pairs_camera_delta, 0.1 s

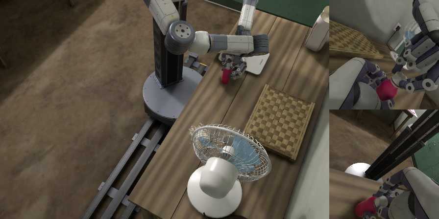R 288 -201 1422, 0 55 84, -65 -64 42, 14, tips 12 31 124, 25 57 125, 7 62 125, -10 43 56, -22 42 51. L 293 -177 1465, -77 63 -14, -60 -62 51, 31, tips 15 -25 124, 21 -71 126, 5 -71 125, -12 -69 121, -27 -67 110. Base. Camera 1199, 0 -55 -84

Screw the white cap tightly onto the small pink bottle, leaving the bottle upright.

R: position x=+0 y=+0 z=-1 rotation rx=+0.0 ry=+0.2 rz=+0.3 grip=+1 thumb thumb_x=+0 thumb_y=-2 thumb_z=+0 index index_x=+0 index_y=+2 index_z=+0 middle middle_x=+1 middle_y=+2 middle_z=+0 ring ring_x=+0 ring_y=-1 ring_z=+0 little little_x=+1 little_y=+0 little_z=+0 | L: position x=+1 y=+2 z=+3 rotation rx=+0.4 ry=-0.1 rz=-0.4 grip=-15 thumb thumb_x=+0 thumb_y=-28 thumb_z=-9 index index_x=+0 index_y=+17 index_z=-5 middle middle_x=+0 middle_y=+10 middle_z=-3 ring ring_x=+0 ring_y=+4 ring_z=-1 little little_x=+0 little_y=+0 little_z=+0 | base forward=+0 left=+0 turn_left=+0.0
